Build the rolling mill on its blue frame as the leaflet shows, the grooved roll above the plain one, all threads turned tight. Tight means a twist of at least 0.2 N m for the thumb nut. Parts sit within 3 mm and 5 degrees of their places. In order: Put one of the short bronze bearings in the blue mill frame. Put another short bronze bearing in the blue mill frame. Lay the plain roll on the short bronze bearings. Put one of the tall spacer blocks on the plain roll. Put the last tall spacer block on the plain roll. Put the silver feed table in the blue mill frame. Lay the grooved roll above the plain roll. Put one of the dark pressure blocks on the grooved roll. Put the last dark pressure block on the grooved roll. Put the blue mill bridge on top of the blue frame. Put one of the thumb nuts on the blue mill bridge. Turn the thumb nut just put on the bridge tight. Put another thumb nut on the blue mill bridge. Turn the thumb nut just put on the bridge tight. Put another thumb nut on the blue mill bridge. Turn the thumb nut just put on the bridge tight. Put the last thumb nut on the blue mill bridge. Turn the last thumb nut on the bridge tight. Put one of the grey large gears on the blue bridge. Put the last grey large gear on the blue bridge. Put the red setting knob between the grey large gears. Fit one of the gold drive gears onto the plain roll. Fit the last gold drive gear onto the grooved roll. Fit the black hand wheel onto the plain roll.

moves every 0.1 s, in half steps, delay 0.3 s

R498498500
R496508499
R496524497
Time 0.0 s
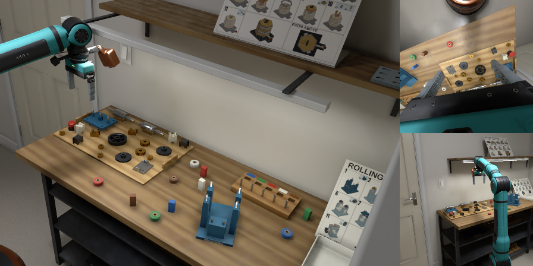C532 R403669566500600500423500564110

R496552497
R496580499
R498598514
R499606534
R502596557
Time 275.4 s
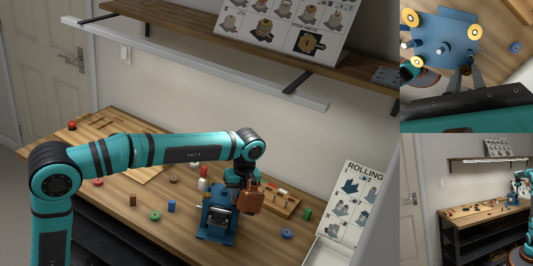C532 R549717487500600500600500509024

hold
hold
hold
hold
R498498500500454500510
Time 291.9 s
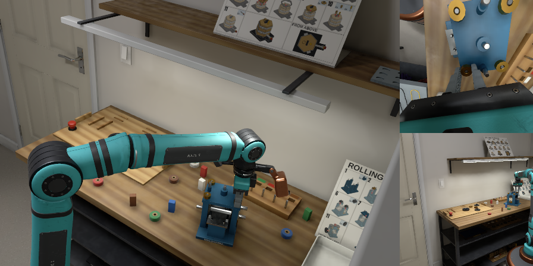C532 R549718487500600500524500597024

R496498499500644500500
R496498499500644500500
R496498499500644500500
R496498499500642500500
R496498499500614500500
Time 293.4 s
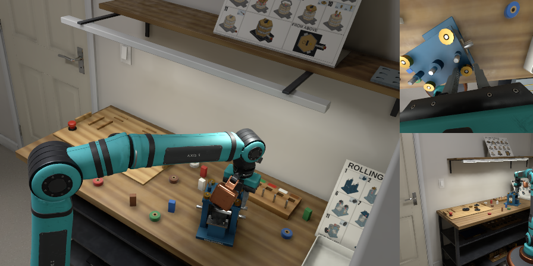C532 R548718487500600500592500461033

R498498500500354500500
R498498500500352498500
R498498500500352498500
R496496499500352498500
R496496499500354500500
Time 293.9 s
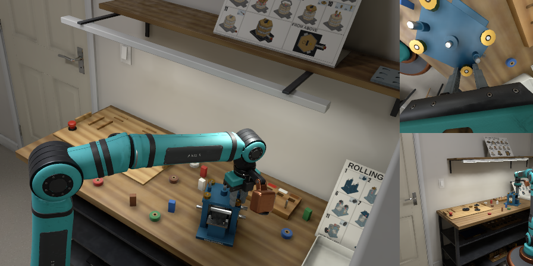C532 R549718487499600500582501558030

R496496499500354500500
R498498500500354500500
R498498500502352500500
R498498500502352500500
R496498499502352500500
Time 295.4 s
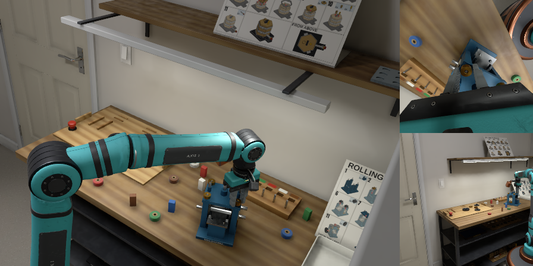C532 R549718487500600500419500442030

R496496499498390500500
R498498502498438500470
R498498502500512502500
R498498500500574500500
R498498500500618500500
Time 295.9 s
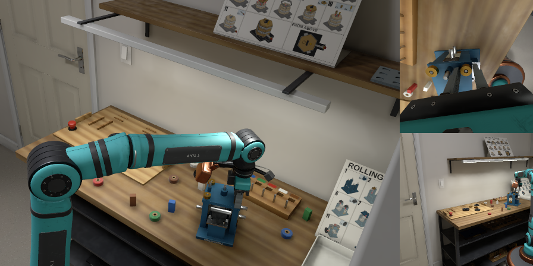C532 R548718487500600500500500400028

R498498500500636500500
R498498500500642500500
R498498500500644500500
R498498500500644500500
R498498500500644500500
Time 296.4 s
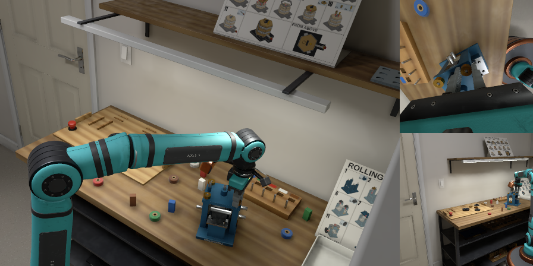C532 R548718487500600500444500417024

R496498499500644500500
R496498497500644500500
R496498497500644500500
R496498497500642500500
R496498499500642500500
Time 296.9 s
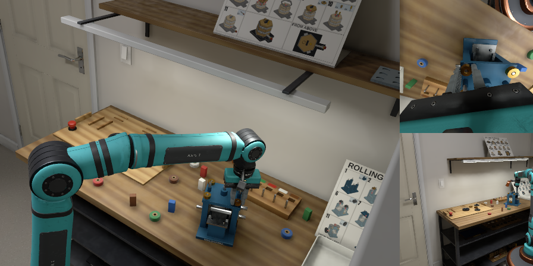C532 R549718487500600500400500504024

R496498499500644500500
R496498499500644500500
R496498499500644500500
R496498499500644500500
R496498499500644500500
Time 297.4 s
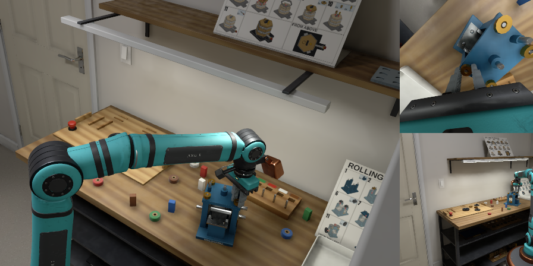C532 R549718487500600500452500587024

R496498499500644500500
R496498499500642500500
R496498499500642500500
R496498499500640500500
R496498499500608500500
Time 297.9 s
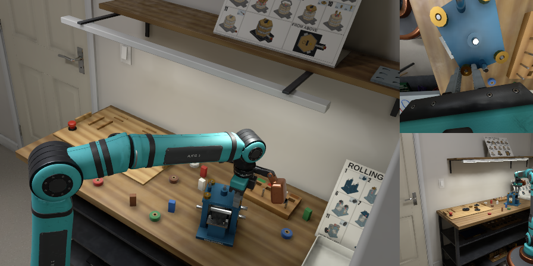C532 R549718487500600500550500587024

hold
R496498501500526500500
hold
hold
hold
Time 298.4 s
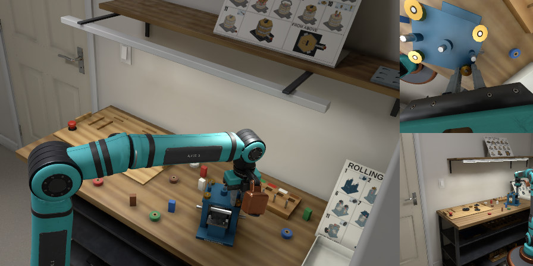C532 R549718487500600500596500528024

hold
R496498499500522500500
R496498499500544500500
R496498499500558500500
R496498501500558500500
R496498501500548500500
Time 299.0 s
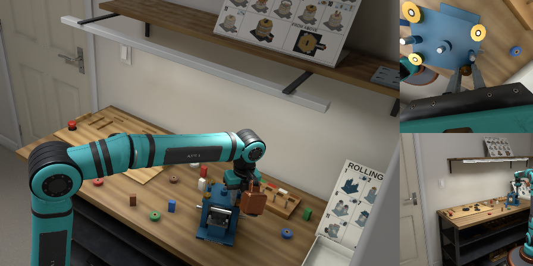C532 R549718487500600500597500524024

R496498501500538500500
R496498501500524500500
R498498502500514500500
hold
hold
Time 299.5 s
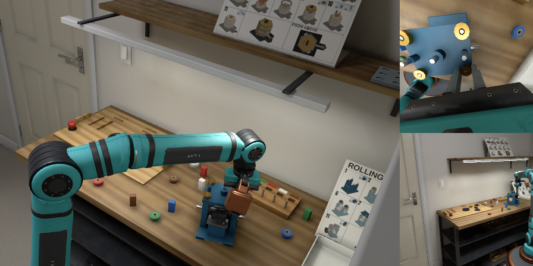C532 R549718487500600500599500488024

hold
R496498499500502500510
R496498499500502500507
hold
hold
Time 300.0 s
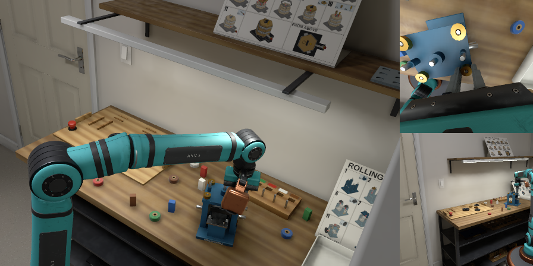C532 R549718487500600500598500483024

R498494500
R498480500
R495460503
R487434518500498500500
R473420543500496500500
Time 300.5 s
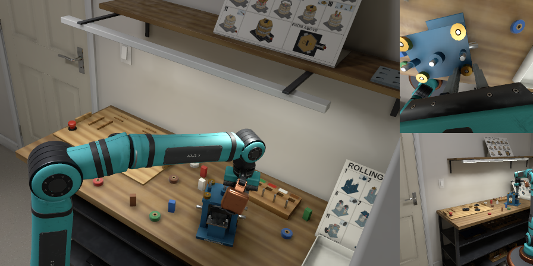C532 R548718487500600500598500482031

R452432580500494500500
R433456611500492500500
R419480636502490500500
R414498645502488500511
R411512647502488500500
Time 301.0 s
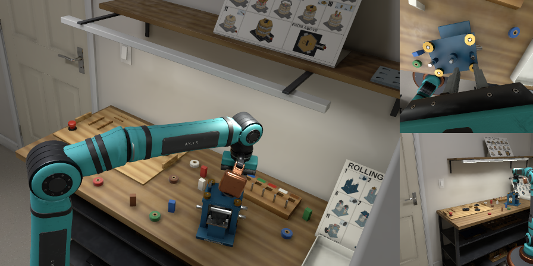C532 R544706495500600499599500484031

R411524647502488500500
R411532647502488500500
R412536645502488500500
R414538645502488500500
R414538645502490502500
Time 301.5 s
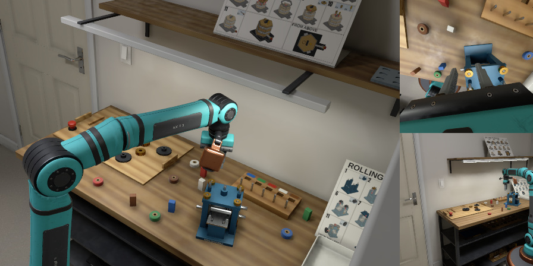C532 R527707523500600499600500491042

R414538645502490502500
R414538645502488500500
R414540645502488500500
R414542645502488500500
R416548643502490502500
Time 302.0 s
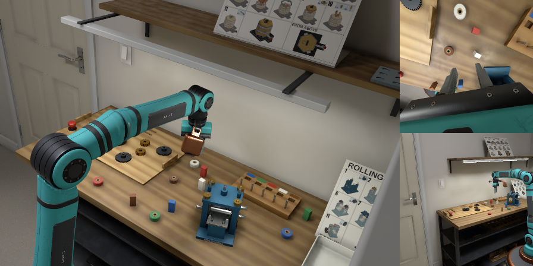C532 R509715553500600500600500499042

R418554642502490502500
R419566638500490502500
R422572632502490500500
R430576619502490500500
R441574600502492500500
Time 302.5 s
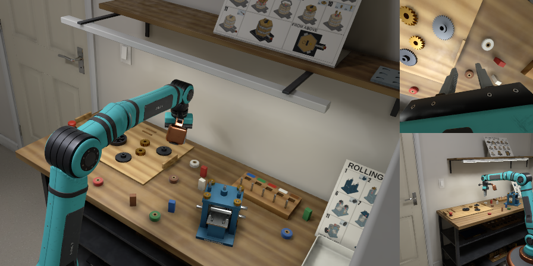C532 R492724582500600499600500507042

R460568567
R479558535
R492538511
hold
hold
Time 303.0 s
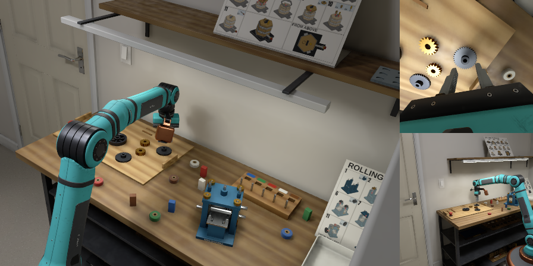C532 R479739603500600499599500512042

hold
hold
hold
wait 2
R503496494
hold
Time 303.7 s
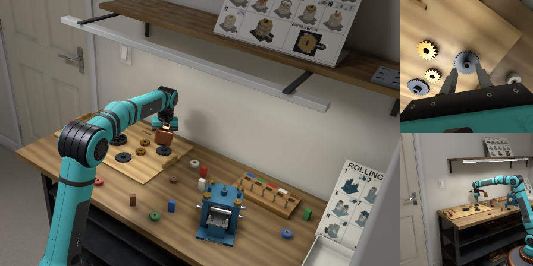C532 R479743604500600500599500512042

hold
hold
R500498498
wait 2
R501516496
R499532496
R499542496
R498538498
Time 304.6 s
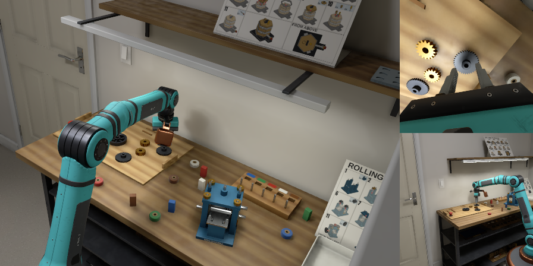C532 R479743604500600500599500512042

R500524498
R500512498500498500460
R501502496500498500460
R501498496500500500468
hold
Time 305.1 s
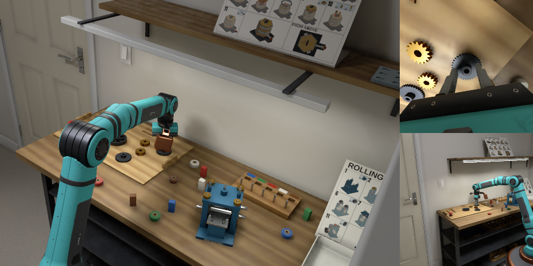C532 R479751603500600500599500512042

R500494498
R500478498
R503456494
R516428472
R532410446
R555400415502502500500
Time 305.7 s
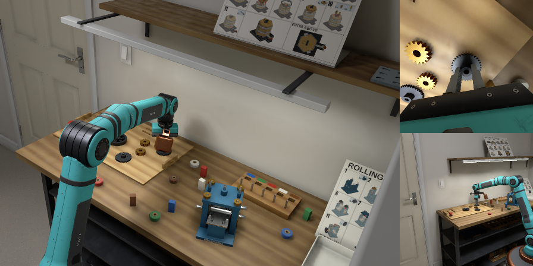C532 R479751603500600500599500512023

R571398391502504500500
R579404376
R584410367500504500500
R587420363498504500500
R590428358498506498500
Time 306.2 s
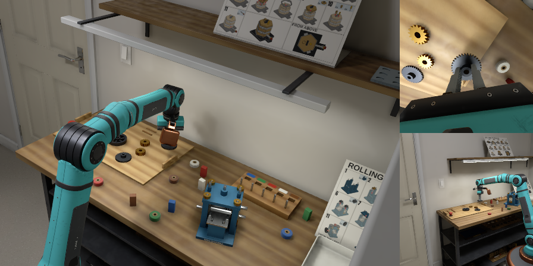C532 R487734592500600500599500512023

R590436356
R592438356498504498500
R592440356498504500500
R592440356498506500500
R592440354
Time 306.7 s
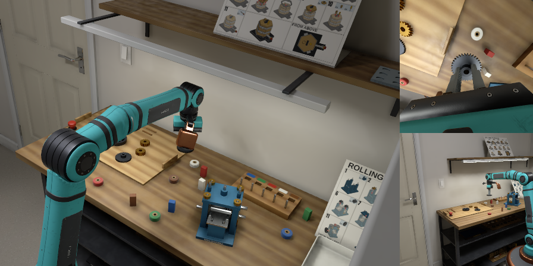C532 R505719565500600501600500509023

R592440354500506498500
R592444354
R592448354498506500500
R593458352
R595470352498506500500
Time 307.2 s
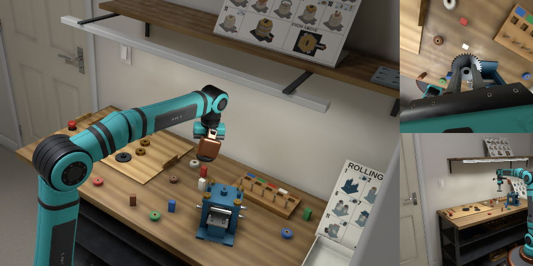C532 R524707536499600501600501506023

R590486360
R579498374498504498500
R556516411
R532530448498502498500
R511528477
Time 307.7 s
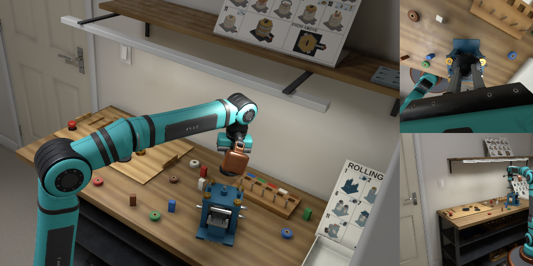C532 R543700507499600501600501502023

R503516492
R498504498
hold
hold
hold
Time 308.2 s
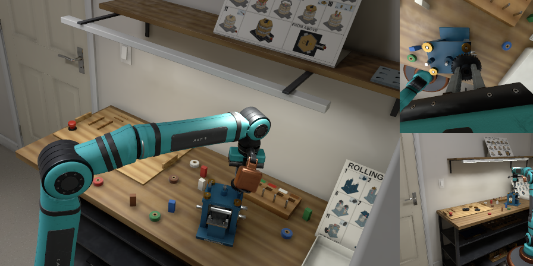C532 R551704496500600500600500501023

hold
hold
R496496501
hold
hold
R496496501
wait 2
R496506499500498500500
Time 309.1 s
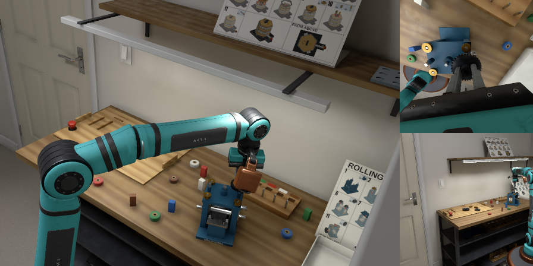C532 R551705496500600500600500501023

R496518499
R496526499
R496526499
R496524499
R496524499
R496516499
